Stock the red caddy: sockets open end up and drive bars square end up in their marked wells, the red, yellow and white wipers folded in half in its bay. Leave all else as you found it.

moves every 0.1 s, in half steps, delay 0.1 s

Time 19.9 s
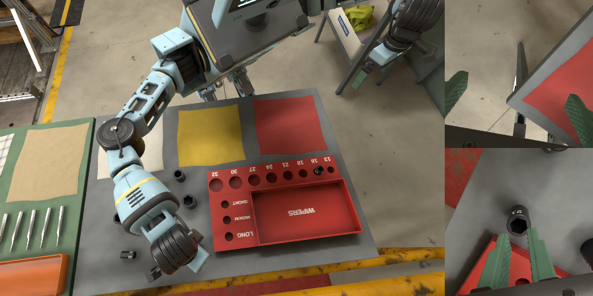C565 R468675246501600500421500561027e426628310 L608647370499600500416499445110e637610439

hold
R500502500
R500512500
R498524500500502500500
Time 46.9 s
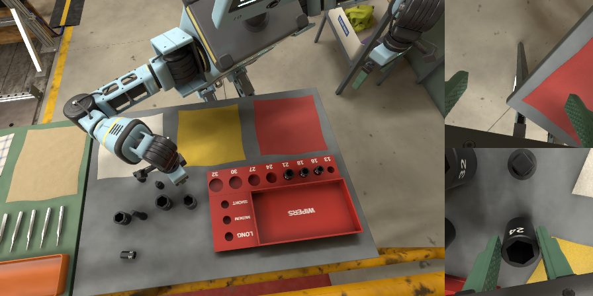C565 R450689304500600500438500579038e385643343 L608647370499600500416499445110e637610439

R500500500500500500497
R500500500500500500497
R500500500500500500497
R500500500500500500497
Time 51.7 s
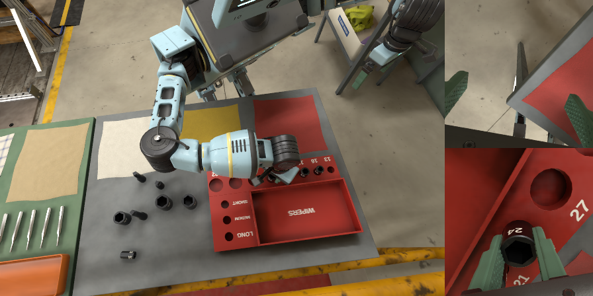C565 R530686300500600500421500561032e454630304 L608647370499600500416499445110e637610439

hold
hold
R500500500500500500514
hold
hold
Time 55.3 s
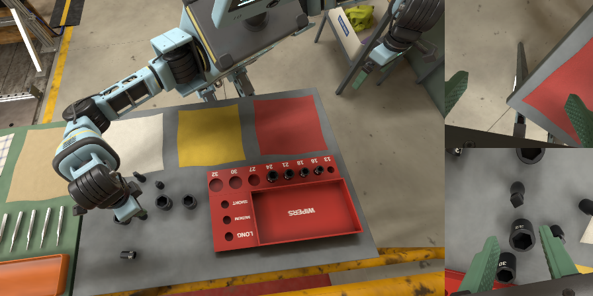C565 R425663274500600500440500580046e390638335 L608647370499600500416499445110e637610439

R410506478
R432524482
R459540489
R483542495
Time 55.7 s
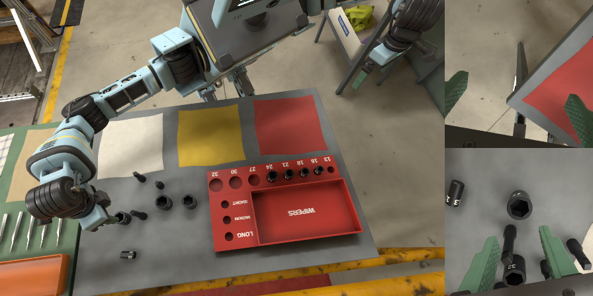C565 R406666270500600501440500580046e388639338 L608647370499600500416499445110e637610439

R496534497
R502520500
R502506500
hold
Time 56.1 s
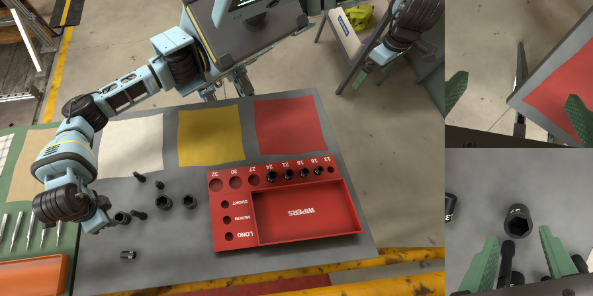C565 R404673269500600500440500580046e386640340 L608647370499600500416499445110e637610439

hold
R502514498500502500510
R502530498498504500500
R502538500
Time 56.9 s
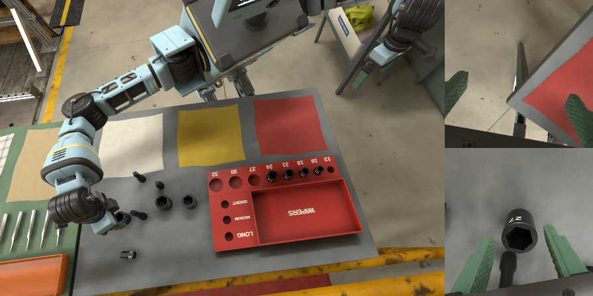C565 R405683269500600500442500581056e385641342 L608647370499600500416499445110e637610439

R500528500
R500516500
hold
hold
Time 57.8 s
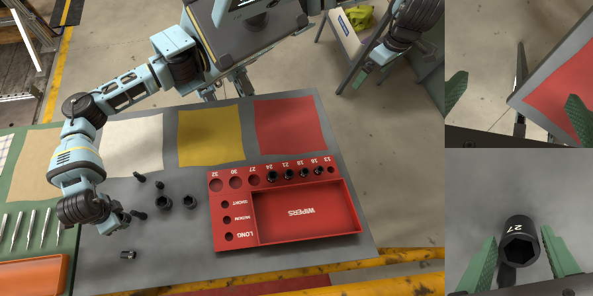C565 R405688269500600500442500581049e385641343 L608647370499600500416499445110e637610439

hold
R500500500500500500497
hold
R500500500500500500497
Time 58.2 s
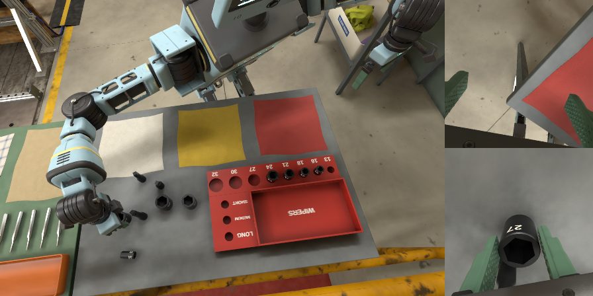C565 R405688269500600500442500581043e385641343 L608647370499600500416499445110e637610439

hold
R500500500500500500497
hold
R500500500500500500497
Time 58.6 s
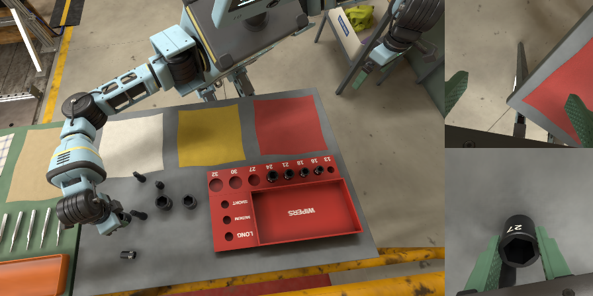C565 R405688269500600500442500581037e385641343 L608647370499600500416499445110e637610439

hold
R500500498500500500497
hold
R500500498500500500497
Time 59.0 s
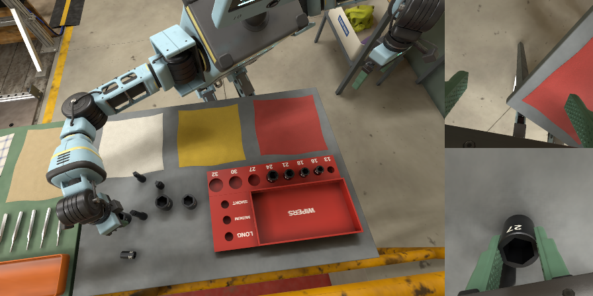C565 R405688269500600500442500581035e385641342 L608647370499600500416499445110e637610439

hold
hold
R500500500498500500500
hold
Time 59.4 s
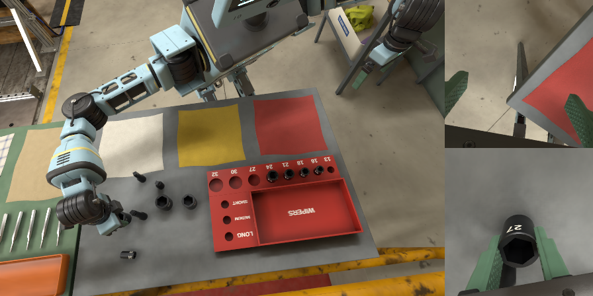C565 R405688269500600501442500581035e385641342 L608647370499600500416499445110e637610439

hold
Re500490502 Le500500500
hold
R500502500
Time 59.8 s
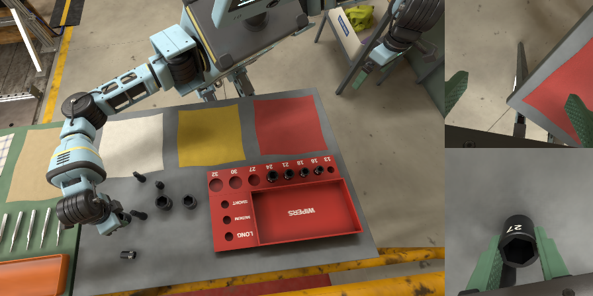C565 R405688269500600500442500581035e385641343 L608647370499600500416499445110e637610439

Re500490502 Le500502500
hold
Re500488502
R502504500
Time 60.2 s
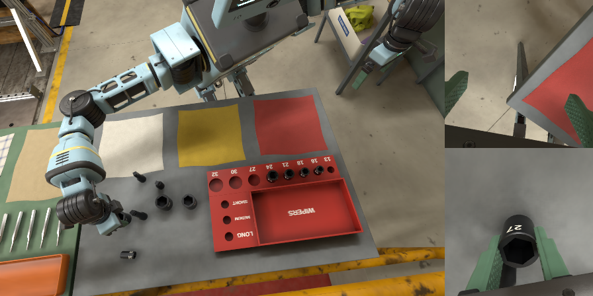C565 R404688269500600500442500581035e385638343 L608647370499600500416499445110e637610439

Re500488502 Le498498500
hold
Re502488500
R500504502500500498500
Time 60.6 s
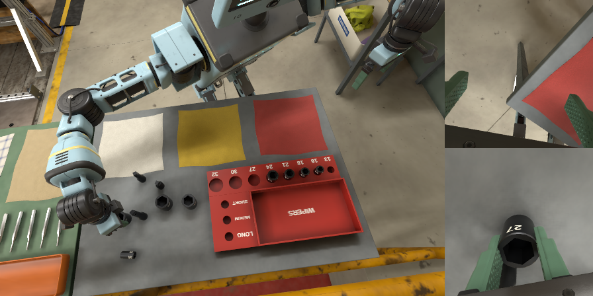C565 R405688269500600499442500581035e385637343 L608648370499600500416499445110e636610439

Re502484500
hold
Re502482498
hold
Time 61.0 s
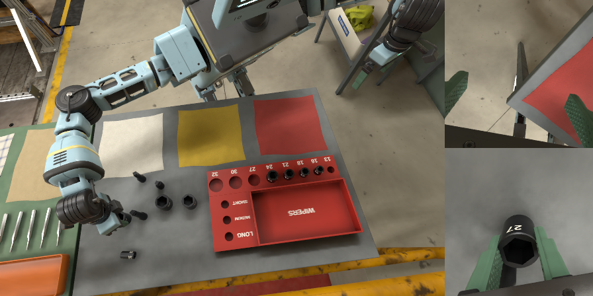C565 R405688269500600499441500581035e385634343 L608648370499600500416499445110e636610439

R500504502500502500500e502480500
Re504474499
R498504502e504476499
R498502502500500500497e504476499
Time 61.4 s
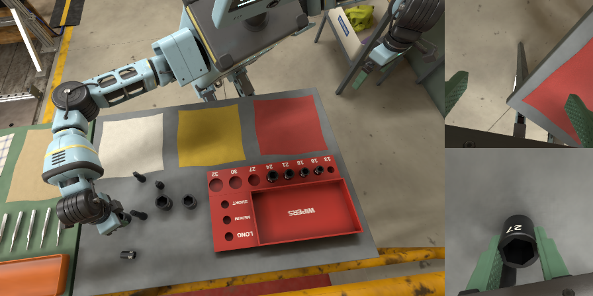C565 R405688269500600499442501581035e385629343 L608648370499600500416499445110e636610439

R498486502
R498468502
R500444500
R500430500
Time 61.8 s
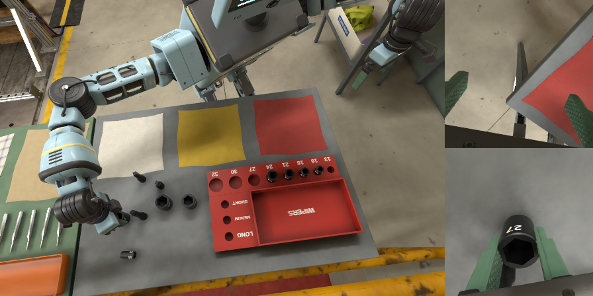C565 R404685269500600499442501581035e386626344 L608647370499600500416499445110e636610439

R500426500
R500428502
R500428502e507484493
R502430502e511468496
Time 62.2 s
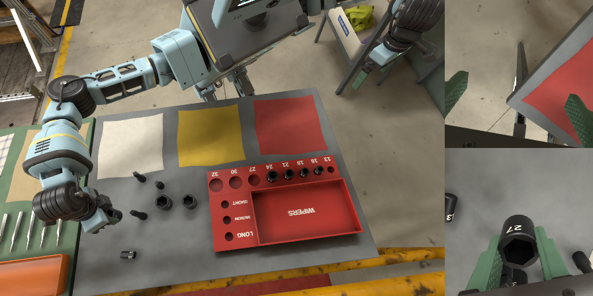C565 R405670269500600499442501581035e386624344 L608647370499600500416499445110e636609439

R521440506500494500500e513460498
R545454510500488500500e513466498
R571476515500484500500
R588494518500482498500
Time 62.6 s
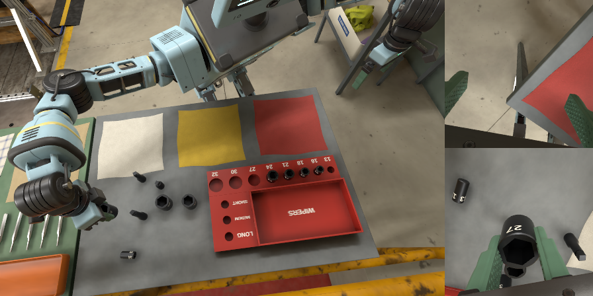C565 R410657270500600499438500579035e389617343 L608647370499600500416499445110e636609439

R596502519500480498500
R598504522500480500500
R598504522500482500500
R597506524500484500500
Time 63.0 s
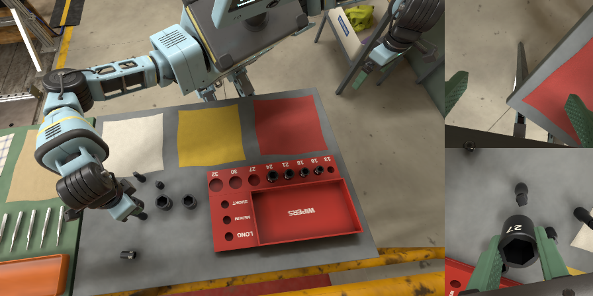C565 R430657274500600500427500569035e392614340 L608647370499600500416499445110e636610439

R597512525498488498500
R597514525498494498500e532474479
R595516525e541472475
R595518527
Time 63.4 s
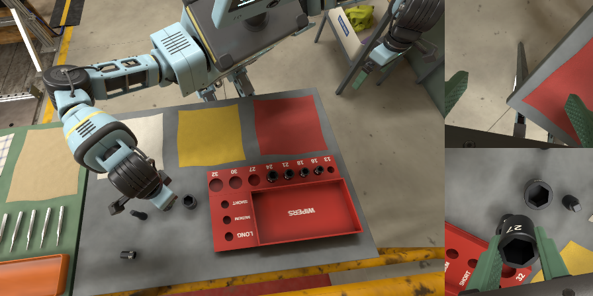C565 R452660280500600499421500561035e399607336 L608647370499600500416499445110e636610439

R597518527
R597516527
R595516527500502500500
R595516527
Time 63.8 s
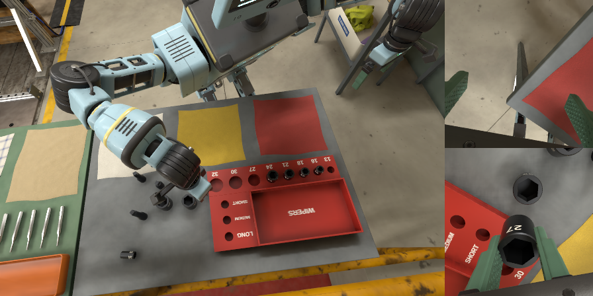C565 R476665287500600499421500561035e415597329 L608647370499600500416499445110e636610439

R595518527
R595518527
R593516525e567502467
R587516524e556524459
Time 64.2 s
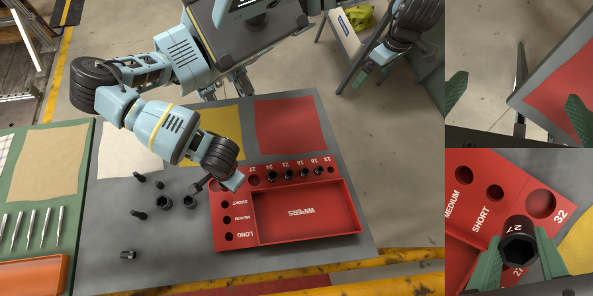C565 R494669292499600499421500561035e428592325 L608647370499600500416499445110e636610439

R574514519e547530464
R562512515e540532469
R545518510e529530475
R527526507e520532477
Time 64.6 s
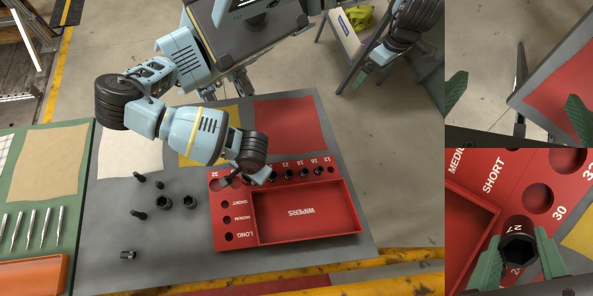C565 R511673297500600499421500561035e439598317 L608648370499600500416499445110e636610439

R512530502e507532481
R502528498e502522488
R500516500e501512494
hold
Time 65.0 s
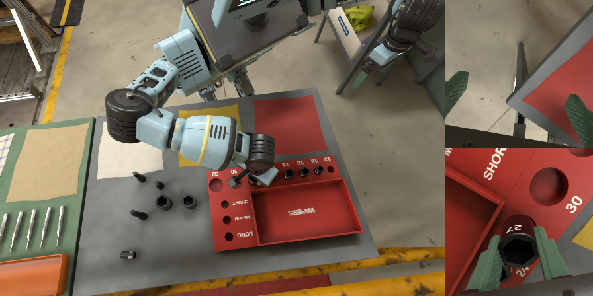C565 R515680298500600499421501561035e442604313 L608647370499600500416499445110e636610439

hold
hold
R502498502
R503500507
R505502507
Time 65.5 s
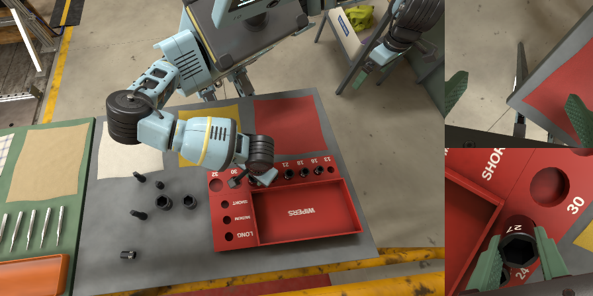C565 R515680298500600499421501561035e442605313 L608647370499600500416499445110e636610439

R503502505
R502502502
R500504502
R500504502
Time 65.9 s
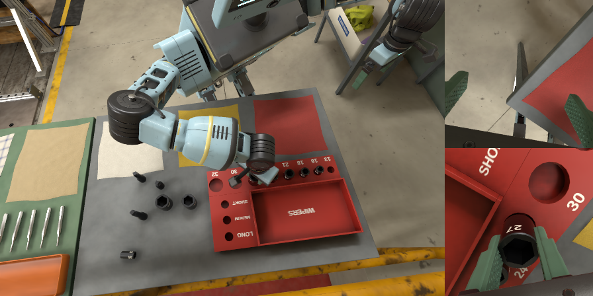C565 R516681299500600499421501561035e442605313 L608647370499600500416499445110e636610439

R500504500
R500506500
R500508500
R500510500
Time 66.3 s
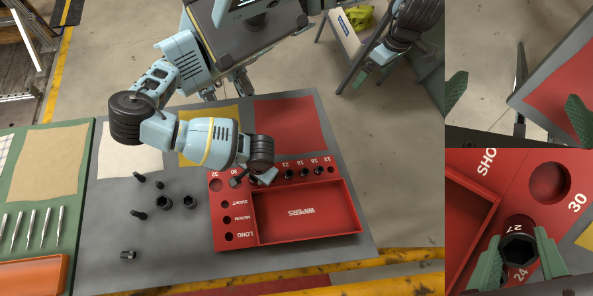C565 R516683300501600499421501561035e443605313 L608647370499600500416499445110e636610439

R500512500
R500510500
R500508500
hold
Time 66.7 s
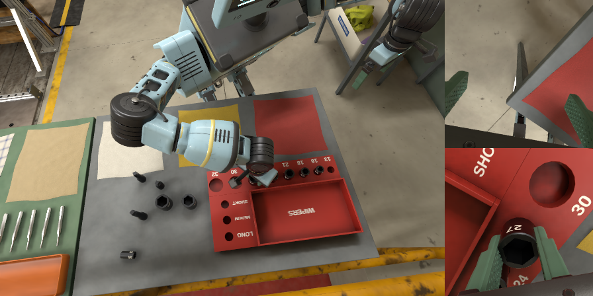C565 R516686300500600499421501561035e443606312 L608647370499600500416499445110e636610439

hold
hold
R500500500500500500512
hold
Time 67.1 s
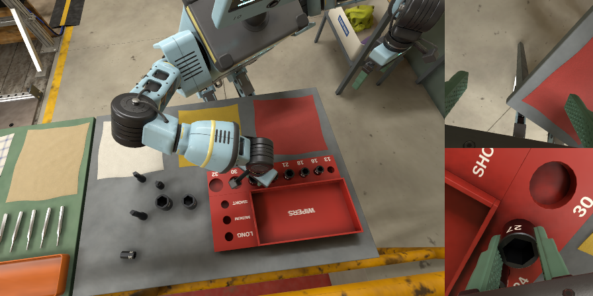C565 R516686300500600499421501561035e443606312 L608647370499600500416499445110e636610439

hold
hold
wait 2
R500482500
R500462500
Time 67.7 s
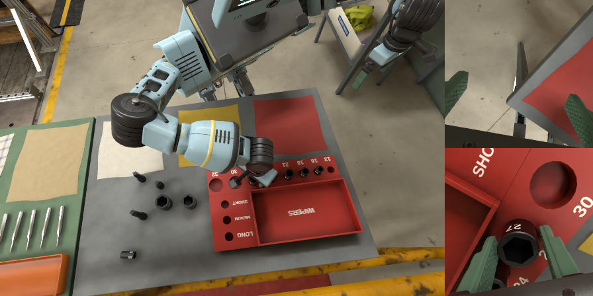C565 R516686299500600499421501561047e443606312 L608647370499600500416499445110e636610439

R500448500
R496444499
R483448495
R465460490502502500500
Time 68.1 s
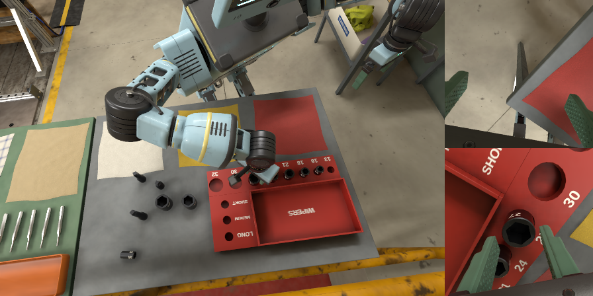C565 R516676299500600499421501561047e441602314 L608647370499600500416499445110e636610439

R444478484502508500500
R427496479500512500500
R413504474500514502500e425528513
R406506471502514502500
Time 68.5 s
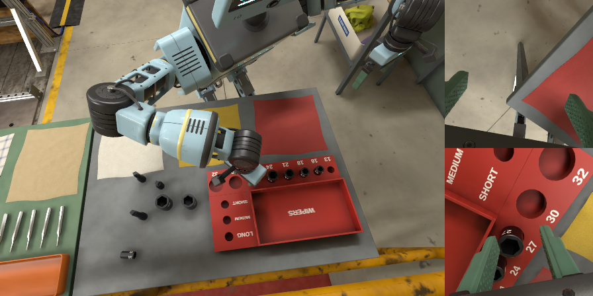C565 R504670296501600499424501565047e430603317 L608647370499600500416499445110e636610439

R404508471502512500500
R404506471500512500500
R406506471500514502500
R410506472500514502500
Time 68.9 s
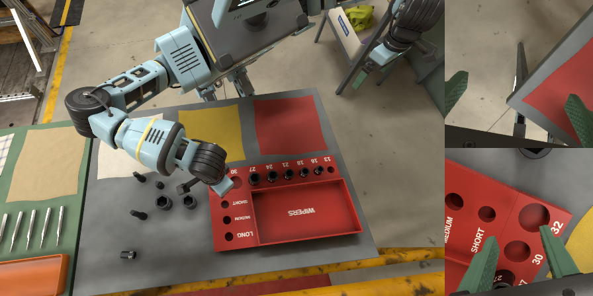C565 R483672289500600500431500573047e412611322 L608647370499600500416499445110e637610439

R419504475500512500500
R433504480500510500500
R452506485500506502500
R469508490
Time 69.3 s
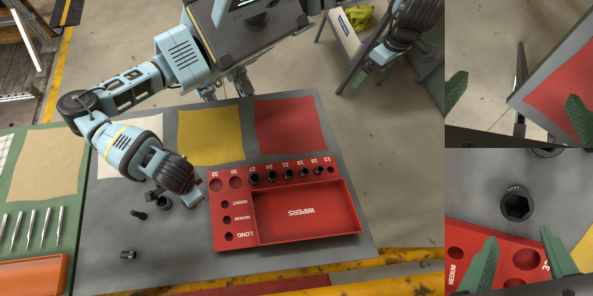C565 R465673284501600500439501579047e401621327 L608647370499600500416499445110e637610439

R485506493
hold
hold
hold
